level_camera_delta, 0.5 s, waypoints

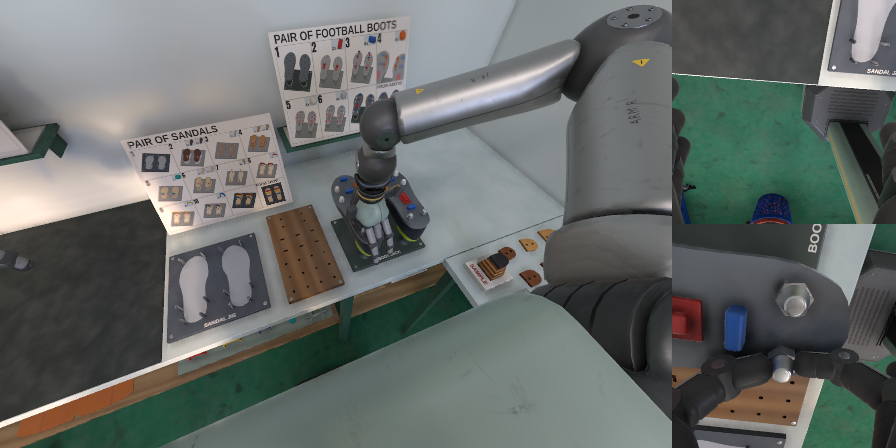R 73 533 369, -1 100 0, 56 0 -83, 11, tips 0 -16 129, 23 77 145, 0 13 131, -23 79 145. L -539 329 146, 0 100 0, 93 0 36, 126, tips 0 76 145, 23 -74 147, 0 -74 147, -23 -74 147. Base. Head -21 53. Camera 661, 0 80 60, 100 0 0

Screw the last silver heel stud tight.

R500500501500514500504t500497500i500500500m500502501r500501500 L500500499500500500500 B500500500
